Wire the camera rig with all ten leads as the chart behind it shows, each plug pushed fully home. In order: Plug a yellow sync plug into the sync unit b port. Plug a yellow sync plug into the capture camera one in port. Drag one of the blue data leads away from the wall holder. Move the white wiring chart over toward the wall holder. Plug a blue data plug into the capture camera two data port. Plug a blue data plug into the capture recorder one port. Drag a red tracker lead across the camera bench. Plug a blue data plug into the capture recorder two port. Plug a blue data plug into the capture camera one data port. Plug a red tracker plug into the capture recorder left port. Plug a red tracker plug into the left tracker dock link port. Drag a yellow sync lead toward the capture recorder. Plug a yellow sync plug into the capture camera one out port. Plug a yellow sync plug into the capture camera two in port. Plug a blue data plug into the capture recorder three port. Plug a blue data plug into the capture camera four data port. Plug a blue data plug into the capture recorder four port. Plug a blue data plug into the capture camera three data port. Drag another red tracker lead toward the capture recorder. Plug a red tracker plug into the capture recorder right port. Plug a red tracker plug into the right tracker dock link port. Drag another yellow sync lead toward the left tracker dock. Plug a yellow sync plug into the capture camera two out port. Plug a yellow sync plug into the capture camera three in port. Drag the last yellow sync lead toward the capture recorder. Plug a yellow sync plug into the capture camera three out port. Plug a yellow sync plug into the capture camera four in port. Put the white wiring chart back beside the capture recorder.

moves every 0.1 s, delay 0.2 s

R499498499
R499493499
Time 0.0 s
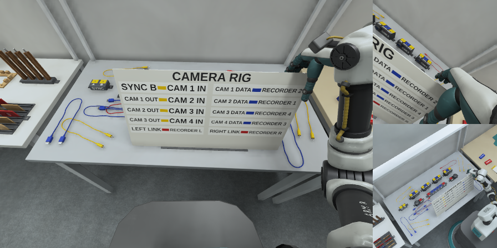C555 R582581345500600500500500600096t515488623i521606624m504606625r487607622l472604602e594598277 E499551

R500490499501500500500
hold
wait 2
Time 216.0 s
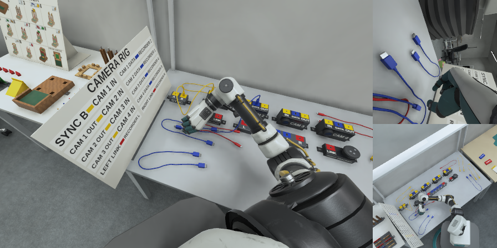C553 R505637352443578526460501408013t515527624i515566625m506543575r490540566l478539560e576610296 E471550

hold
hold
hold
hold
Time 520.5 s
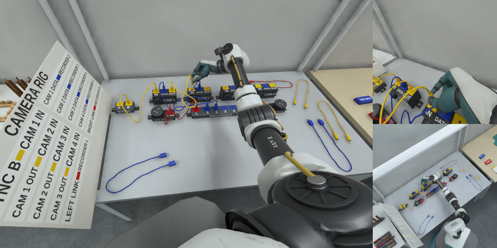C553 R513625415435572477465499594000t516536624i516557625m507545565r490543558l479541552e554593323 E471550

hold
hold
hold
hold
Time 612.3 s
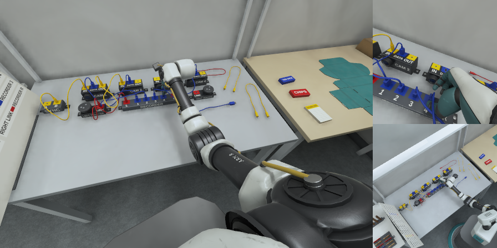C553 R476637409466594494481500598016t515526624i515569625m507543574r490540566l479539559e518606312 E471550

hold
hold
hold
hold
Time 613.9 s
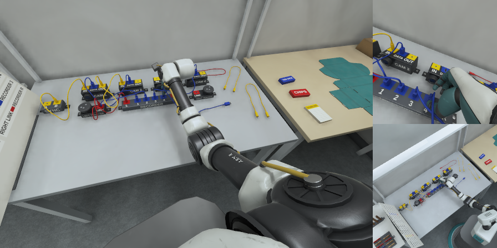C553 R476637409466594494481500598015t515526624i515568625m507543574r490540566l479539559e518606312 E471550

Rt500503500i500496500
Rt500503500i500496500
R500498499t500503500i500496500
Rt500503500i500495500
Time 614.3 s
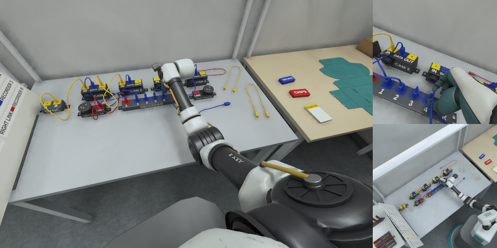C553 R476637409466594494481500598007t515531624i515563625m507543574r490540566l479539559e518606311 E471550

Rt500503500i501495500
Rt500504500i501495500
Rt500504500i501495500
R499502498t500504500i500495500
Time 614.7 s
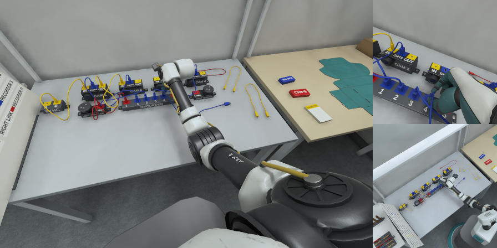C553 R476637409466594494481500598001t515535624i516557626m507543574r490540566l479539559e518606311 E471550

R499506497t500502500i500498500
R499511496t501512496i502487495m500500499r500500499l500500499
R500512496t503525490i505474488m500500497r500500497l501500497
R501516496t504534483i507466481
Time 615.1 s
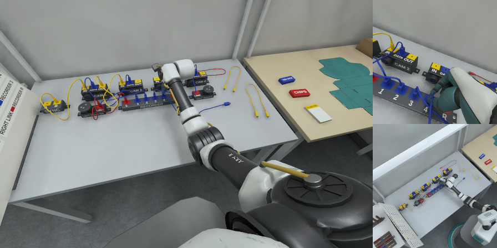C553 R476638409466594494481499598000t515536625i516554626m506543574r490540566l479539559e518607311 E471550

R501520496i507467481m500500497r500500497l501501497
Rm500500497r500500497
Rm500500497r500500497l500500498
Rm500500497r500500497l500500498
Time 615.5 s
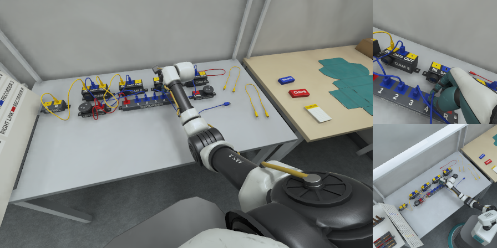C553 R476639410465594496481498598000t516538624i517553626m507543571r490540563l479540556e518607312 E471550

hold
Rm500500497r500501497l500501498
hold
R500511497t503529486i506471484l500500499
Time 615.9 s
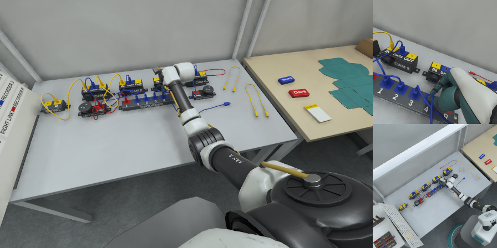C553 R476639410465594496481498598000t516539624i517553626m507543567r491540559l479540553e518607312 E471550

R500502499t501513494i502487493m500500503r500499502l501499502
R500498500t500494500i499508499m500500506r500499504l501499506
Rt500487501i499515500m500500508l500499506
Rt499486501i498517501r499500502
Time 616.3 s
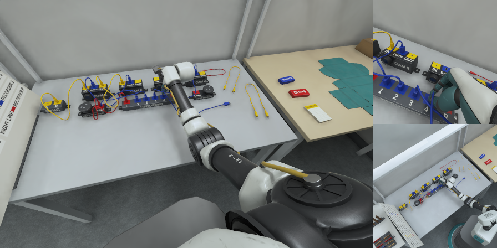C553 R476639410466594494481499598000t515538624i516554625m507543567r491540559l479540554e518606312 E471550

R500497498t499488500i499510500r500500502
Rt500496500i500502500r500500502l500500501
Rt500501500r500500502
Rr500500502
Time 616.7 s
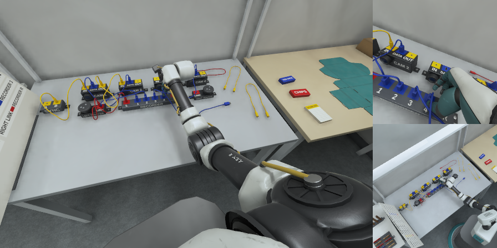C553 R476639409466594494481500598018t515523624i515569625m507543574r490540563l478539559e518606311 E471550

Rr500500502
hold
hold
hold
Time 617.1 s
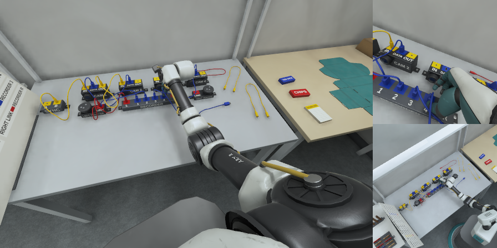C553 R476639409466594494481500598016t515525624i515569625m507543574r490540565l478539559e518606311 E471550

hold
R507493507t500499500
R514485515
R521468520
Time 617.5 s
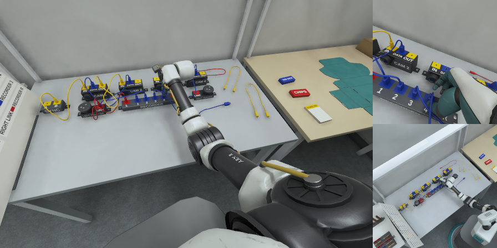C553 R477639410466594493481500598016t515525624i515569625m507543574r490540566l478539559e518606312 E471550

R521454516
R520439507501500499500
R519435496501499497500
R530446483502499492500
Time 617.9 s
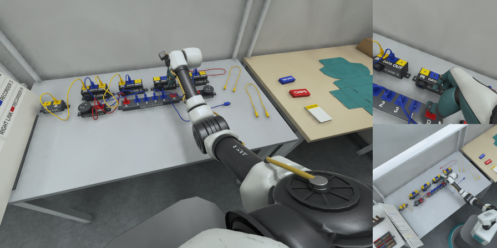C553 R485624416466594494481500598017t515524624i515569625m507543574r490540566l478539559e522599319 E471550

R545463473503498487500
R557480467504498483500
R560487466505497481500
R561493465505497480500
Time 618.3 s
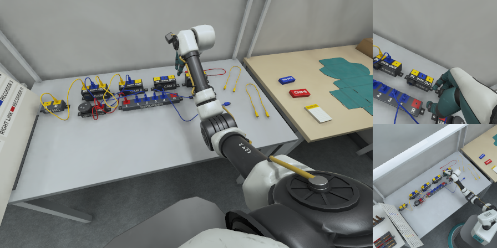C553 R500608408481598497479499598017t515524624i515569625m507543574r490540566l478539559e531602318 E471550

R562496465505497480500
R563499464505497480500
R561503465505497480500
R558515467505497479500
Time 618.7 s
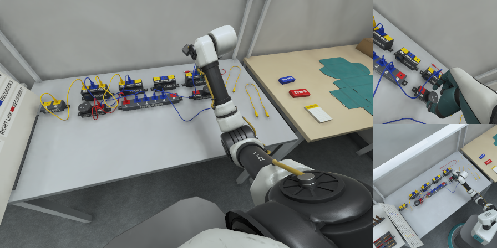C553 R525606395506600504476497597017t515524624i515569625m507543574r490540566l478539559e549608312 E471550

R553528470505497479500
R546542473505497479500
R541550475505498480500
R536551478504498481500
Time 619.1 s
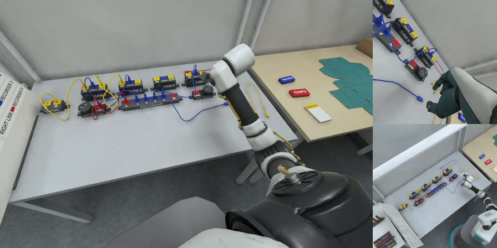C553 R546616384532594512471498596017t515524624i515569625m507543574r490540566l478539559e573611297 E471550

R531546481504498484500
R525536485503498487500
R518527488503498490500
R510514493
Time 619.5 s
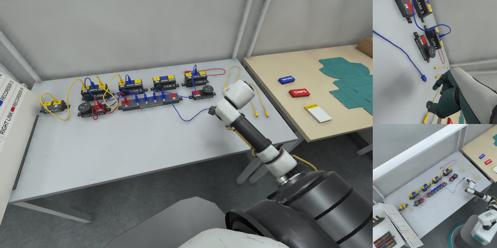C553 R559634377551584517469500595017t515524624i515569625m507543574r490540566l478539559e584613281 E471550

hold
hold
hold
hold
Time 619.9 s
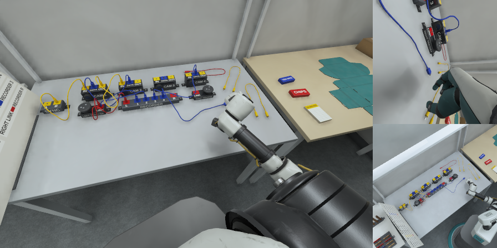C553 R562637375555581519467500595017t515524624i515569625m507543574r490540566l478539559e585614277 E471550

hold
hold
R498499500
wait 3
B503499500
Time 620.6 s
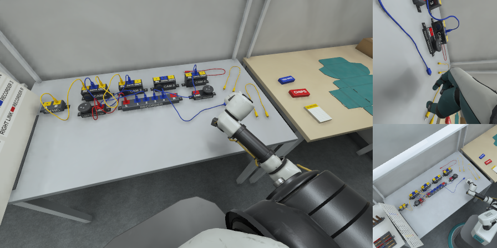C553 R562637376555581519468500595017t515524624i515569625m507543574r490540566l478539559e585614278 E471550

B512497500
B524494501
B535491502
B542489502
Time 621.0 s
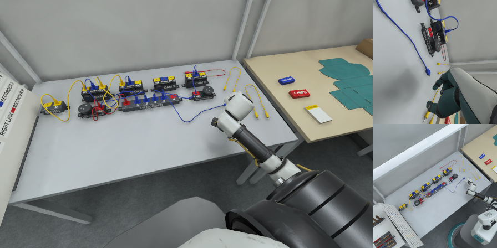C552 R562637377555581520467499595017t515524624i515569625m507543574r490540566l478539559e584614280 E471550

B543488502
B539490502
B528492502
B516496501
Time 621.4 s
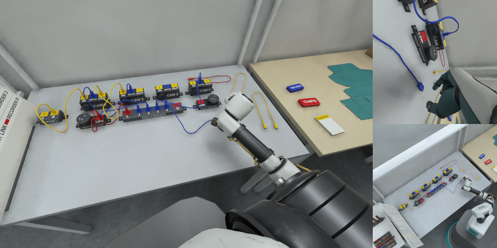C553 R562638375555581519468500595017t515524624i515569625m507543574r490540566l478539559e585614276 E471550

hold
hold
hold
hold
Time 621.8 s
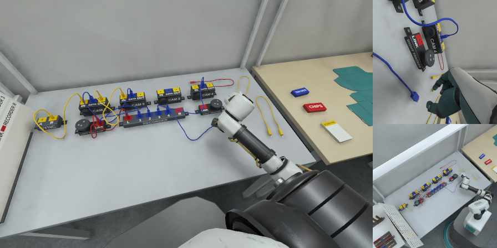C553 R562637375555581519467500595017t515524624i515569625m507543574r490540566l478539559e585614277 E471550

hold
hold
hold
hold
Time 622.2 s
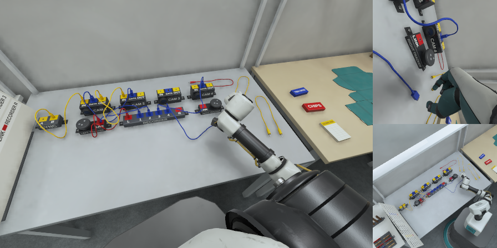C553 R562638376555581519468500595017t515524624i515569625m507543574r490540566l478539559e585614277 E471550

hold
hold
hold
R500501498
R501504497
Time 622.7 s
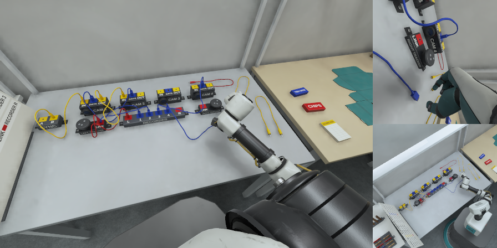C553 R562637376555581519468500595017t515524624i515569625m507543574r490540566l478539559e585614278 E471550

R501504497500501499500
R500501498
hold
hold
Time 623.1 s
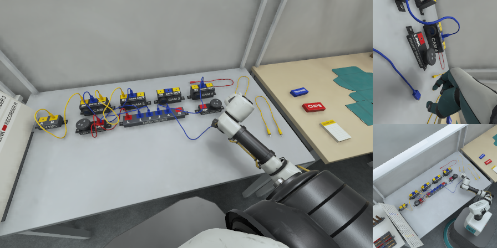C553 R562639375556581519468500595017t515524624i515569625m507543574r490540566l478539559e584615277 E471550

R499504499502500495500
R499510499504501490500
R499514499505501486500
R499514499505502485500
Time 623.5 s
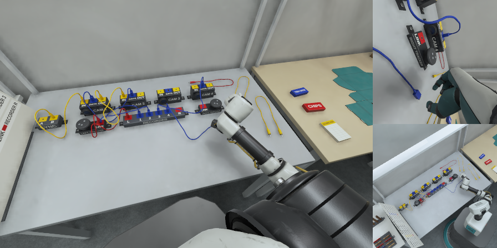C553 R563640375559579520468500595017t515524624i515569625m507543574r490540566l478539559e579619275 E471550

R499514499505501485500
R499514498504501486500
R499515499503501490500
R500516499
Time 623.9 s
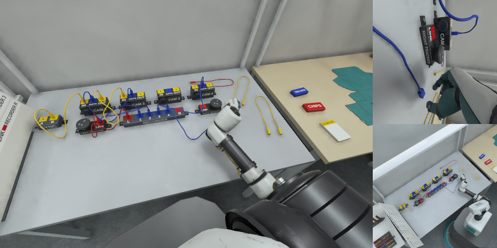C553 R563645375573564523470500595017t515524624i515569625m507543574r490540566l478539559e567626270 E471550

R500514499
R500510499
hold
hold
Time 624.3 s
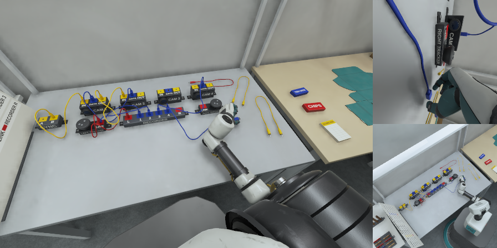C553 R563651375577559523471500596017t515524624i515569625m507543574r490540566l478539559e564627268 E471550

hold
Rt500505500i500495500
hold
Rt500505500i500495500
Rt500505500i500495500
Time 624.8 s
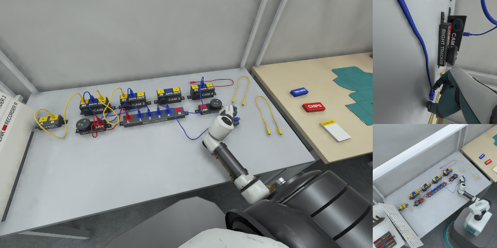C553 R563652375577559523471500596014t515527624i515567626m507543574r490540566l478539559e564627268 E471550

Ri500495500
Rt500504500i500494500
Rt500501500i500498500
Rt501506498i501493498m500500499
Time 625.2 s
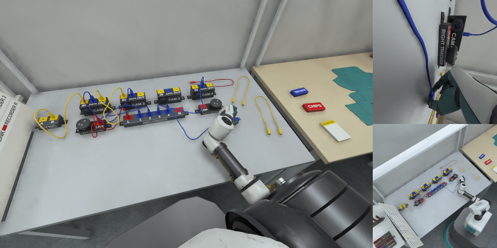C553 R563652375577559523471500596006t515531625i515562626m507543574r490540566l478539559e564627268 E471550

Rt501512496i502488495m500500497r500500497l501500497
Rt501510497i502491497
Rt501507498i501493498m500500497r500500497
Rm500500497r500500497l500500498
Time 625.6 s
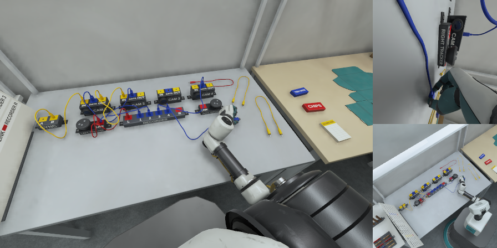C553 R563652375577559523471500596004t515533624i516560625m507544572r490540564l479539558e564627268 E471550

Rm500500497l500500498
Rm500500497r500500497l500501498
hold
Rm500500497r500501498l500501498
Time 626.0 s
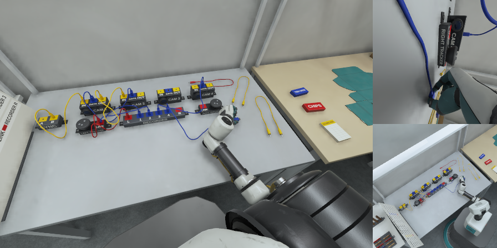C553 R563652375577559523471500596005t515532624i516560626m507544568r491540560l479540554e564627268 E471550

hold
R499496499
R499493499m500501498r499501499l500501499
R499489500
R500487500
R500484500r500501499
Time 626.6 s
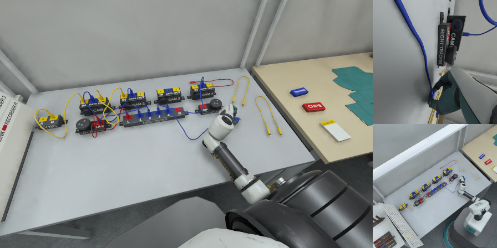C553 R563651375577559523471500596005t515532624i516560626m507544564r490541558l478541552e564627268 E471550

R500485499
R499490499
hold
hold
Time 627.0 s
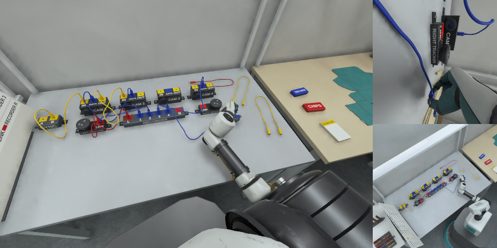C553 R563646375577559523471500596005t515532624i516560626m507545564r490542557l478542552e566627269 E471550

hold
R497489498500500502500t500509498i501491497r500501500
R492478495499500505500t501512497i502488496
R482468489497500511500t501512496m500500499r500501499l500500499
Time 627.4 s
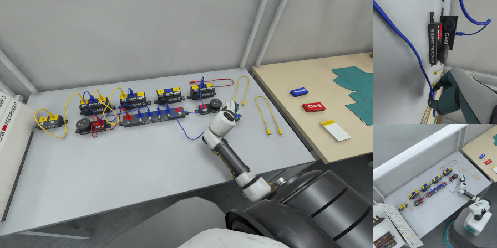C553 R563645374577560523471500596005t515532624i516560626m507545564r490542557l478542552e566627269 E471550

R471466482495501518500t501513496i502487496
R462465476494502524500
R456467473493502528500t502516495i503484494
R454468472492502530500t502519494i503481493
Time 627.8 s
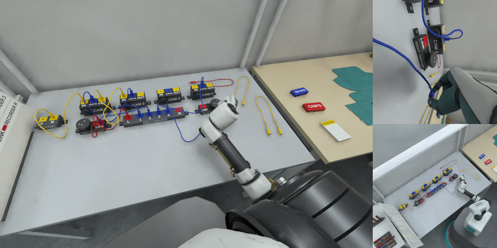C553 R553634369562576519472498596005t515533624i516560626m507545563r490543556l478542551e565626272 E471550

R453469472492502531500t502521492i504479491
R454469472491502531500t503524491i505477490
R453470474491502531500t503526489i504474488
R452471485492502531500t504527488i506473487
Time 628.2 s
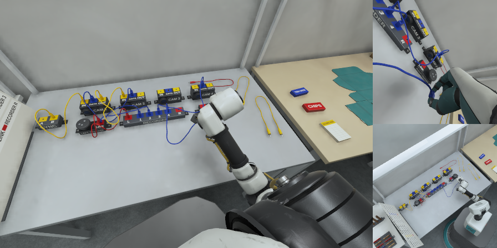C553 R535623358528595510475497597004t515533624i515559625m507545563r490543556l478542551e561626278 E471550

R450474498492502531500
R447476511491502531500t504527489i505473487
R447477518491502531500
R446478522492502532500
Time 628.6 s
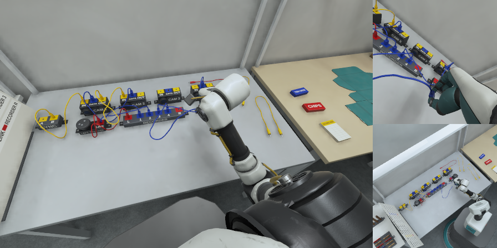C553 R515614356489599500478498598003t515534624i516559625m507545563r490543556l478542551e559623287 E471550

R448480524493502531500
R451483531493502528500
R457487539494502523500
R468494550496502515500
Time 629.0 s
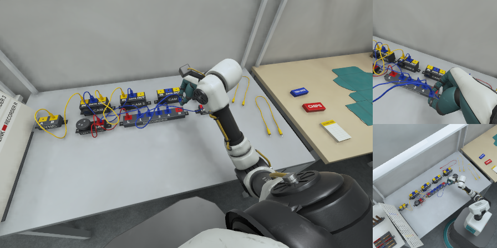C553 R494606365452587491480499598004t515534624i516559625m507545563r490543556l478542551e552621295 E471550

R480501558
R487505562
R491508562501501501500
R493517559
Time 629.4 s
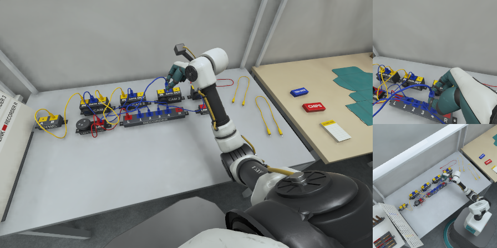C553 R485605385441580488481501598004t515534624i516559625m507545563r490543556l478542551e542615306 E471550

R496527554
R499537542
R501540531
R502537519
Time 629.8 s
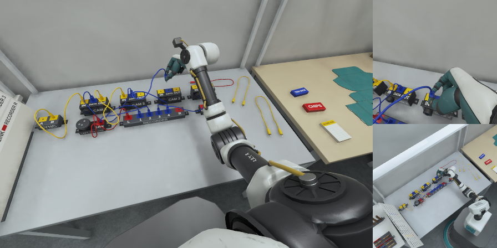C553 R483614406440579488481500598004t515534624i516559625m507545563r490543556l478542551e534607314 E471550

R502528512
R501517505
Rt504524491i504476490
R500500499t503516495i502484494
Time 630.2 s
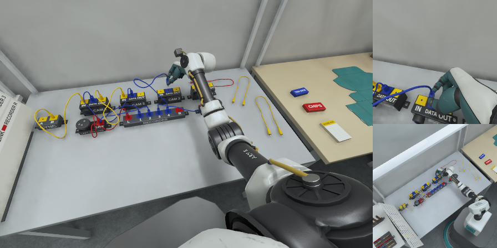C553 R483626412440579489482500598004t515534624i516559625m507545563r490543556l478542551e533605315 E471550

Rt503512497i502488496
hold
hold
Rt502513496
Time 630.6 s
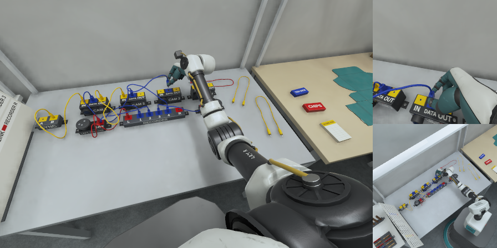C553 R483627412440579489482500598005t516533624i516559626m507545563r490543556l478542551e533606315 E471550

R501498498
hold
hold
hold
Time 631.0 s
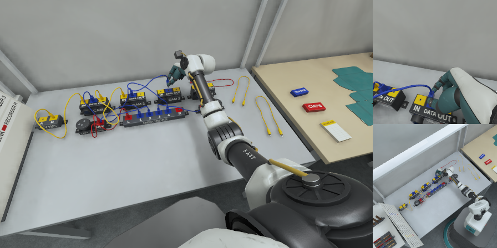C553 R484627412440580489482500598005t516533624i516560626m507545563r490543556l478542551e533606315 E471550

hold
R499504499500499501500
R499510499500498503500
R500512499
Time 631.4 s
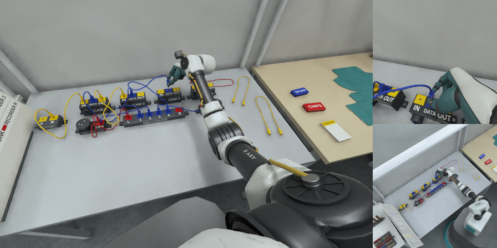C553 R484627412440579489482500598005t516533624i516560626m507545563r490543556l478542551e533606315 E471550

R500508499
R500506498
R499505498
R500504498
